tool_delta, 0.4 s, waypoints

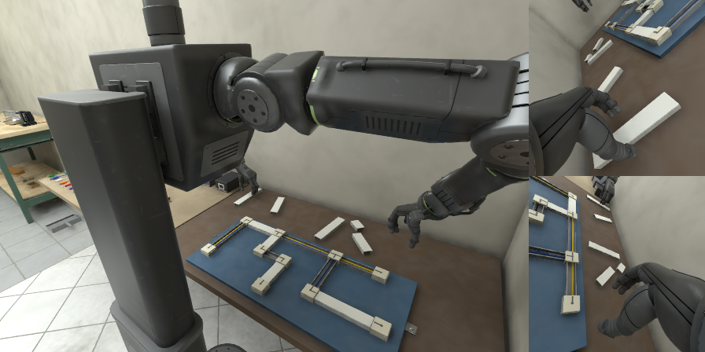R 327 440 555, 0 100 0, -23 0 97, 50, tips 13 8 104, 20 71 105, 5 71 106, -8 34 56, -18 33 50. L -102 553 1061, 0 100 0, -81 0 59, 51, tips 12 -8 105, 20 -71 105, 5 -71 105, -8 -34 56, -18 -33 50. Base. Camera 580, -2 42 91, 100 5 0

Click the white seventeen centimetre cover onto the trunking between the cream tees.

R500500500500500500499t500500500i500500500m500501500r500500500l500500500 L501500523499501500487t500494500i500508500m500508500r500500500l500500500 B500500500
